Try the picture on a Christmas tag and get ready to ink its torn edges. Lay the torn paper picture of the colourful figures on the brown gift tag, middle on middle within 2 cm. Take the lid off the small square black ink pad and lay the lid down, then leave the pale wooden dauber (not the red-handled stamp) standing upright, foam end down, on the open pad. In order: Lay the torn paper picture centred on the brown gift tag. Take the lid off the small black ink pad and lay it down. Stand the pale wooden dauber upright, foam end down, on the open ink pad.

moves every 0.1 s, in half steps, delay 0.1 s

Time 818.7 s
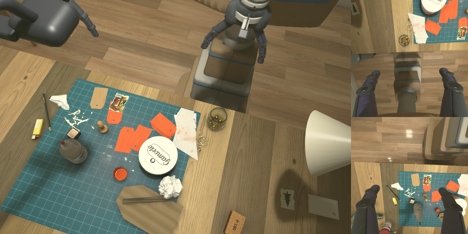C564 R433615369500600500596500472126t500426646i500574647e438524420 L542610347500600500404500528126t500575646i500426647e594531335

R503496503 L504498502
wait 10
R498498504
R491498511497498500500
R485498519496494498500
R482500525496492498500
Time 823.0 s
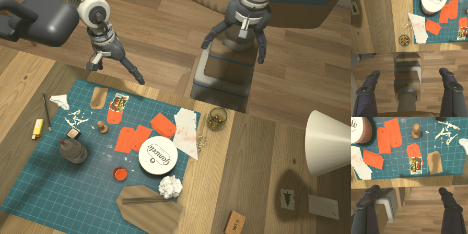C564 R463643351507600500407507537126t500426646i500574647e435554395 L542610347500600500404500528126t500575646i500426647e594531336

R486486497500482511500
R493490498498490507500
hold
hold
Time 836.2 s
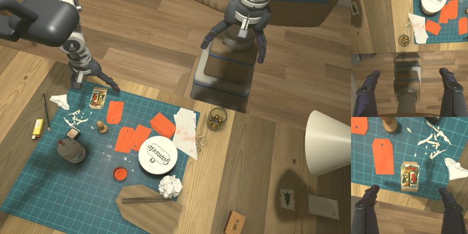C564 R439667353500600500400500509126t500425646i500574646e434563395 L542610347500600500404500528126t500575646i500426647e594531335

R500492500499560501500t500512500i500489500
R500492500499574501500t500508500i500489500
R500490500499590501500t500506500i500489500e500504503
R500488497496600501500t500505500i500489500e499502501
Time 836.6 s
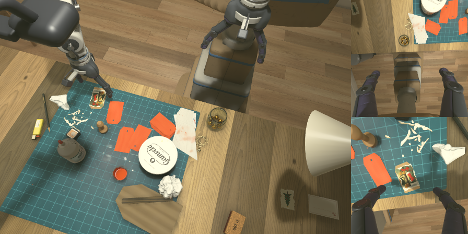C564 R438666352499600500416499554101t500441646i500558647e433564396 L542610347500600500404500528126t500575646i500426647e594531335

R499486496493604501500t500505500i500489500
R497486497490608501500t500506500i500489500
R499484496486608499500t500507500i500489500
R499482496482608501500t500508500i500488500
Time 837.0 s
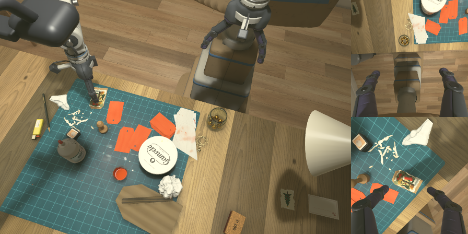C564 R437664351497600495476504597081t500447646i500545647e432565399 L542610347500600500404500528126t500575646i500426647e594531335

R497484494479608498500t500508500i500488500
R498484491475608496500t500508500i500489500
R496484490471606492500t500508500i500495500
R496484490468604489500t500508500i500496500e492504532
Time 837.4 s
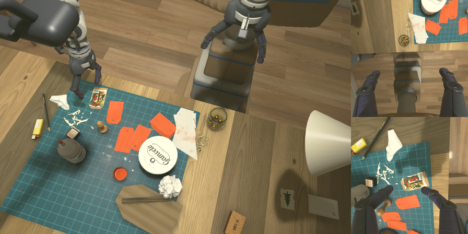C564 R436661349491598483551519584059t500457646i500532647e430567406 L542610347500600500404500528126t500575646i500426647e594531335

R495484488462606486500t500511500e493504534
R495484486460604483500t500507499i500487497e494508532
R496486484457602477500t500504500i500499500e494514535
R495488483453598472500t500508498i500490497e496512534
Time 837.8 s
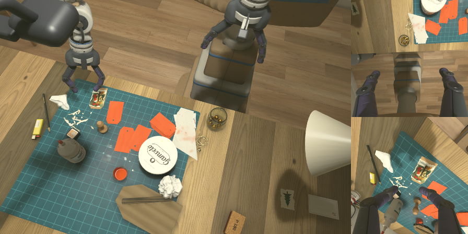C564 R434658345483593467595524518042t500468646i500526646e428568413 L542610347500600500404500528126t500575646i500426647e594531335

R494490481450596470500t500502500i500506501
R495492480448594464500
R495494480444590459500
R495496480443586455500
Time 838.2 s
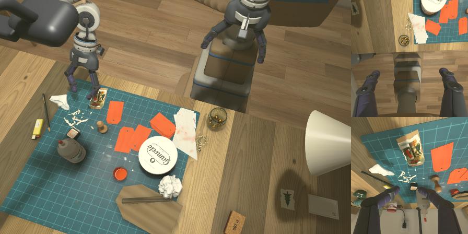C564 R432657341474583450585495448041t500470646i500528646e428571420 L542610347500600500404500528126t500575646i500426647e594531335

R495498477440584452500i500501500
R494500476440578449500
R494502476437574443500
R495504477436570439500e507532493
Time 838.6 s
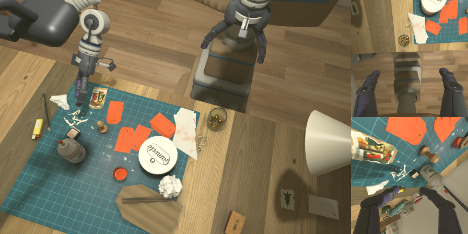C564 R430657335467569435532444424044t500470646i500530646e428576424 L542610347500600500404500528126t500575646i500426647e594531335

R495508477435566435500
R495510477436562434500
R498512477437558431500
R498512477437554428500
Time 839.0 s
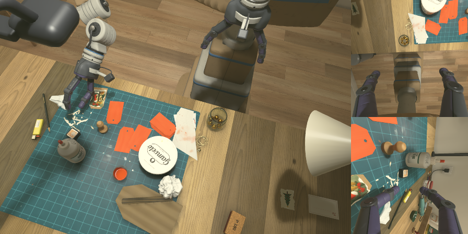C564 R429659330462554425466416457044t500470646i500530646e430583422 L542610347500600500404500528126t500575646i500426647e594531335

R498514480439550428500
R498516483444544430500e523548484
R498516483451538434500
R499514484456532440500
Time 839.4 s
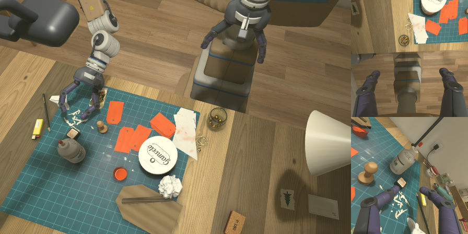C564 R428662325459541419420440510044t500470646i500530646e435594419 L542610347500600500404500528126t500575646i500426647e594531335

R499514487463528445500
R500514489470524452500
R500512492476520459500
R502508496482516468500
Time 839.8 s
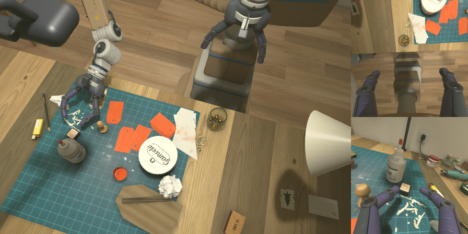C564 R427666322458536417409480537044t500470646i500530646e439601418 L542610347500600500404500528126t500575646i500426647e594531335

R502504496486510475500
R503502497491506481500
R501500499496504490500
hold
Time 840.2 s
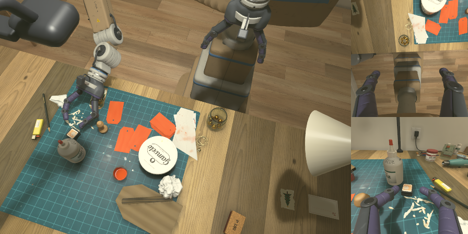C564 R427668321458536417410500545044t500470646i500530646e441604418 L542610347500600500404500528126t500575646i500426647e594531335

hold
hold
R499506490
R495518477e522526485
R496524471e530534483
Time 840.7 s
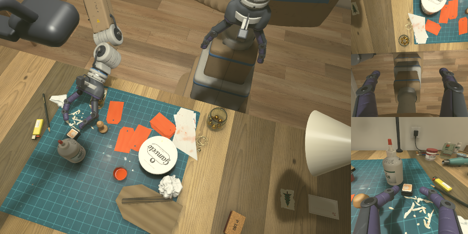C564 R426668320458536417411500545044t500470646i500530646e441605417 L542610347500600500404500528126t500575646i500426647e594531335

R495526477e530532483
R495522483e526528484
R498520489e523524487
R500514494e520518490
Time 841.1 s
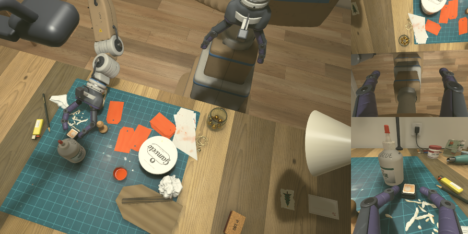C564 R425674315458536417411500545044t500470646i500530646e447611414 L542610347500600500404500528126t500575646i500426647e594531335

R500510497e517514492
Re509508495
hold
R503500503
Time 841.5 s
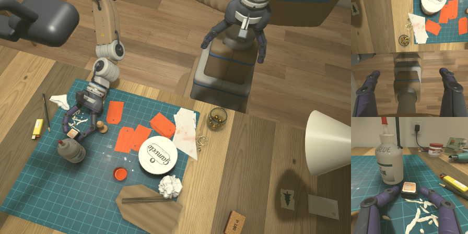C564 R424677314458536417411500545044t500470646i500530646e450614414 L542610347500600500404500528126t500575646i500426647e593531335

hold
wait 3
Rt500504500i500495500
hold
hold
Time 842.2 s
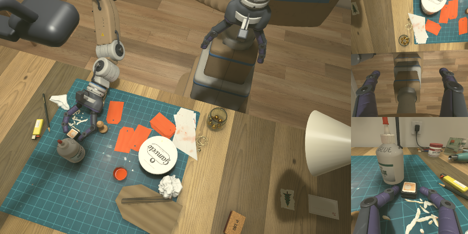C564 R424677314458536417411500545043t500470646i500530646e450614414 L542610347500600500404500528126t500575646i500426647e593531336

Rt500505500i500495500
Rt500505500i500495500
Rt500505500i500495500
Rt500506500i500495500
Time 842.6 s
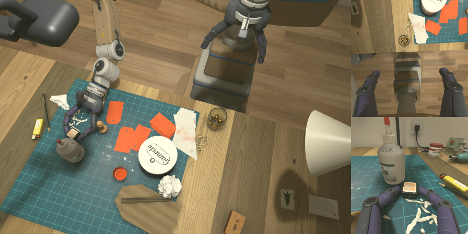C564 R424677314458536417411500545036t500473646i500525647e450614414 L542610347500600500404500528126t500575646i500426647e593531336

Rt500506500i500495500
Rt500506500i500495500
Rt500505498i500494498
Rt500512496i500483494
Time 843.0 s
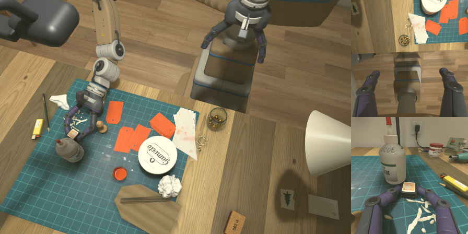C564 R425677314458536416411501545030t500476647i500522647e450614414 L542610347500600500404500528126t500575646i500426647e593531336

Rt500519492i500473488
Rt500521491i500472487
Rt500522491i500472487
Rt500521492
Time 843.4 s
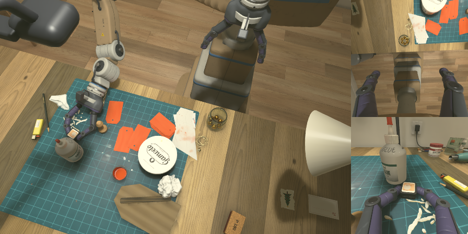C564 R425677314458536417411501545027t500477646i500520646e450614414 L542610347500600500404500528126t500575646i500426647e593531336

R503500503
hold
R503496503 L503498500500502500500t500495500i500506500
R503478503 L497506494500510506500t500488500i500512500e504498499
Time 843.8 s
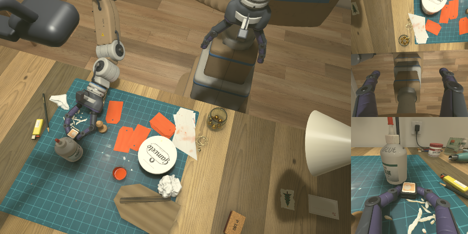C564 R424677314458536417411501545026t500477646i500520646e450614414 L542610347500600500404500528126t500575646i500426647e593531336

R504452502e478484520 L491514487500522508500t500488500i500512500e510494496
R511422500t500515495i500479492 L485522478501534513500t500490500i500511500e515496492
R524410502499498501500t500509497i500487496 L481528471499544517500t500493500i500511500
R562424503499492501500t500511497i500485495 L479534465500550521500t500495500i500511500
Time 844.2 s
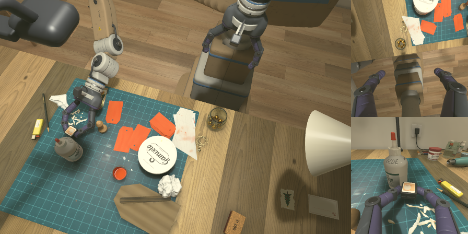C564 R425669314458537417411500545026t500477646i500520646e446610418 L540613344495600501409495542106t500562646i500439647e595530335

R598454503500488500500t500513496i500482494 L478536461500554521500t500495500i500511500
R619478505500488500500t500515495i500479492e516518496 L476536456498556524500t500494500i500511500
R623490507499488501500t500517494i500476490e527530488 L475536455495556524500t500493500i500511500
R622494505499488501500t500519493i500473488e537538485 L477534454492554524500t500492500i500511500
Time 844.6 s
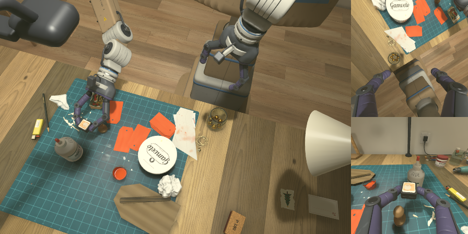C564 R443658315464537414408500539027t500477646i500521647e444609420 L534621335481598505433484573087t500555646i500452647e600535329

R622496505500490500500t500520492i500471487e546542485 L477530451490552525500t500492500i500512500
R624496505500490500500t500517493i500474489e553544481 L478530449489554526500t500492500i500510500
R622496505499488501500t500511497i500483494e558544480 L480530451486552526500t500492500i500505500e511528485
R624496505499488501500t500509497i500486495e563544480 L478532452485552528500t500492500i500503500e508530488
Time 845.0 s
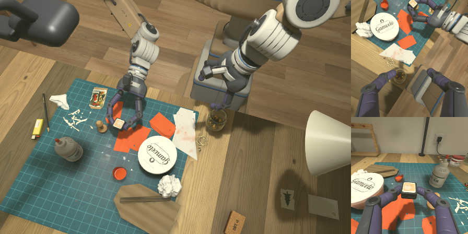C564 R468658315470537412405500532026t500478646i500521646e453617417 L528629325468594509470480593064t500545646i500465647e603541325

R617496507497490500500e567540482 L478528455483550526500t500490500
R609496506499490499500e564534484 L480528464483546526500t500493499i500514497
R597494506500490500500e560528486 L481528474485540522500t500496500i500501500
R583496505500492500500e553522487 L478536485486530518500t500492499i500510498
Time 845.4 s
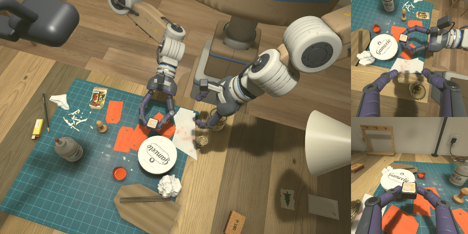C564 R493657316478536409403500524027t500477646i500521646e467626414 L523635316455588513508489599049t500535646i500469647e604548323

R566496504499496501500e549518488 L473540492491520514500t500499500i500494501
R549498504499498501500 L477536499493514510500
R537496502500498500500 L484524504494510508500
R521496502500498500500e517506504 L494512505
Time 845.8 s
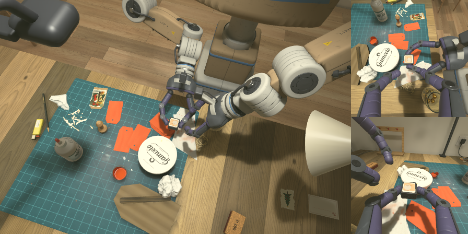C564 R507657317481536409402500520027t500477646i500521647e477630412 L517643313449585516526498597044t500531646i500471646e600555323

hold
hold
hold
hold
hold
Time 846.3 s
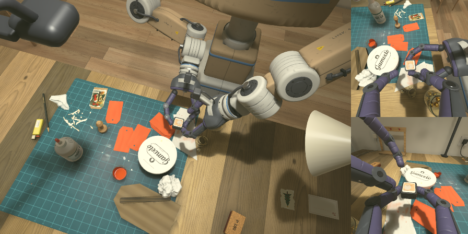C564 R510657317482536408402500519027t500477646i500521646e480631412 L516645313448584515528500596048t500533646i500468647e599557324

L503496503
R500498500 L503494503
L503494503
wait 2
L493514504
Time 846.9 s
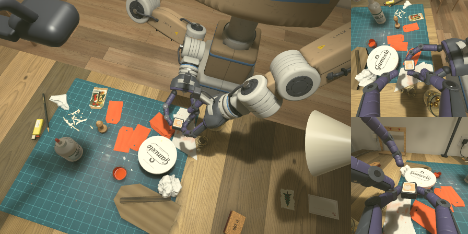C564 R509657317482536408402500519027t500477646i500521646e479631412 L516645314448584515528500596048t500533646i500468647e599556324

L483532508
L480538510
L481534509
L487526507
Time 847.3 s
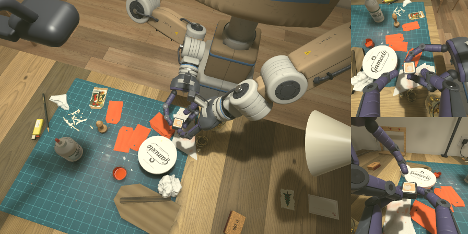C564 R509657317482536409402500519027t500477646i500521646e479631412 L513651315448584516528499596048t500533646i500468647e595561326

L491518508
L497508506
hold
hold
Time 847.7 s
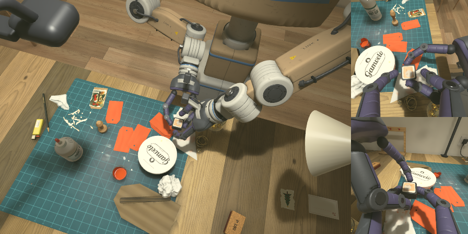C564 R509657317482536408402500519027t500477646i500521646e479631412 L511655316448584516528500596048t500533646i500468647e592566328

R501496501
L501496501t500495500i500505500
hold
Li500505500
Lt500495500i500505500
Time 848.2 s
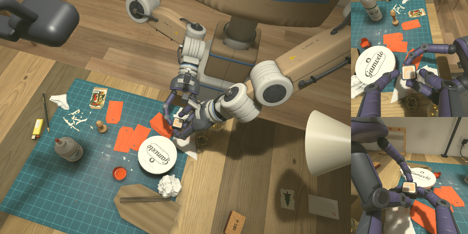C564 R509657317482536408402500519027t500477646i500521646e479631412 L511655316448584515528500596040t500529646i500472647e592566328

Lt500495500i500505500
Li500505500
Lt500495500i500505500
Lt500495500i500501500
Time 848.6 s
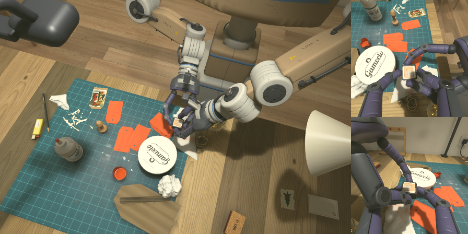C564 R509657317482536408402500519027t500477646i500521646e479631412 L511655316448584515528500596031t500524646i500476647e592566328

Lt500499500i500502500
Lt500488496i500520493
Lt500477489i500537482
Lt500469483i500546472
hold
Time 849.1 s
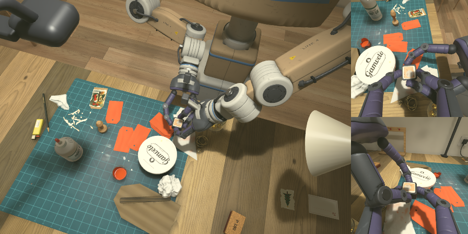C564 R509657317482536408402500519027t500477646i500521646e479631412 L511655316448584515528500596026t500521645i500478646e592566328

Lt500469484i500545472
hold
Lt500470485
hold
Rt500511497i500484494
Ri500483494
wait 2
Rt500506498i500491497
Rt500500499i500499500
Rt500498500i500502500
Rt500497500i500503500
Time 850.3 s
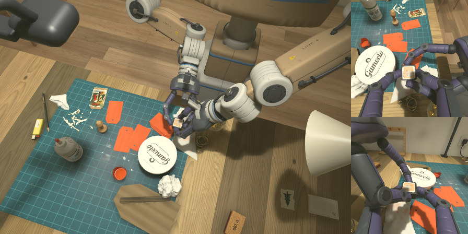C564 R509657317482536408402500519029t500475646i500521646e479631412 L511655316448584515528500596025t500520645i500478646e592566328

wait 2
Rt500501500i500502500
R501498501t500501500
R501500501
hold
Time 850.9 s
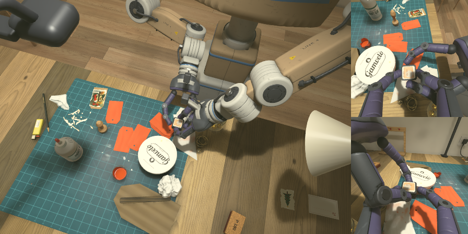C564 R509657317482536408402500519034t500474646i500525646e479631412 L511655316448584515528500596025t500520645i500478646e592566328

hold
hold
Rt500505500i500495500
hold
Rt500501500
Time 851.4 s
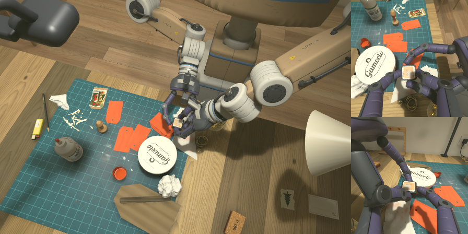C564 R509658317482536408402500519032t500475646i500524647e479631412 L511655316448584515528500596025t500520645i500478646e592566328

Rt500502500i500499500
Rt500509497i500489496
Rt500517494i500479492
Rt500522491i500472487
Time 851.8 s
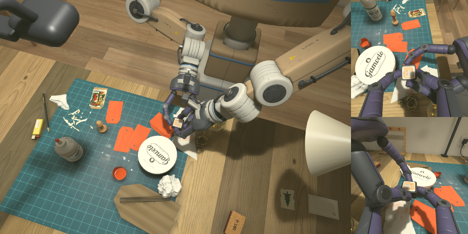C564 R509658317482536408402500519028t500477646i500521646e479631412 L510655316448584516528500596025t500520645i500478646e592566328

Ri500473488
Ri500473488
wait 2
L504496502
R503498503 L504494502
L504490502
R501500501 L503488500
L503488500
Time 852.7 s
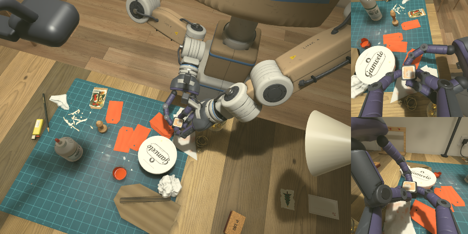C564 R509658317482536408402500519026t500478646i500521646e479631412 L511655316448584515528500596025t500520645i500478646e593565328

R501504501 L503486500
L501482501
R501508504 L501478501
R501502501 L504480502
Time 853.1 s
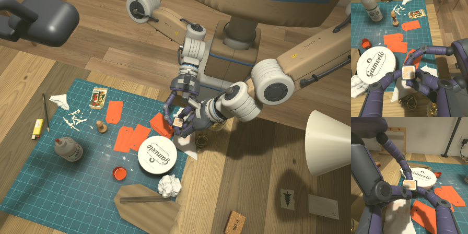C564 R509658317482536409402500520026t500478646i500521646e479631413 L510653316447584515528500596025t500520645i500478646e593564327

R501502501 L504482504
R503502500 L503480503
R503502500 L504482502
R503502503 L504484502
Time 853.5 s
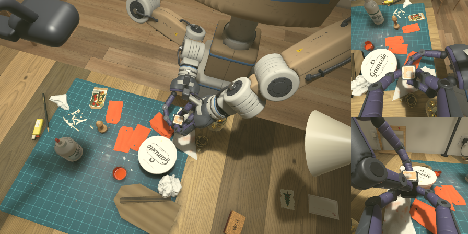C564 R509659317482536408402500519026t500478646i500521646e479631413 L511649316447584515528500596025t500520645i500478646e593561327

L503488500
L501492501
hold
R503498500
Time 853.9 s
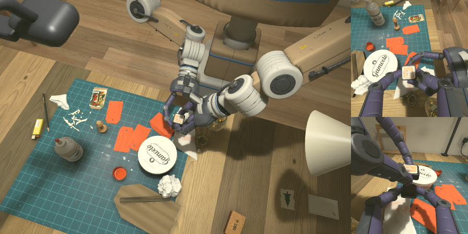C564 R509660317482536408402500519026t500478646i500521646e480631413 L511647316448584515528500596025t500520645i500478646e594560327

hold
hold
R480492502500502500500 L517496495500494500500
R455490501500504500500 L530496489499488499500
R429488500500504500500 L542498483499482499500
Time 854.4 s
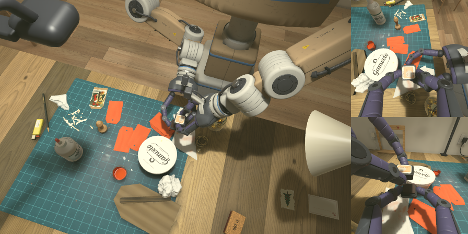C564 R506660317481536409402500520026t500478646i500521646e479631413 L513647314447584514525500597025t500520645i500478646e595559326

R412486499500506500500e430472507 L545504481499478499500
R395484498500508500500e422464509 L551512478499468499500
R387484498500510500500e422458512 L555518477499460499500
R384486498500510500500e427456515 L559522476499458501500
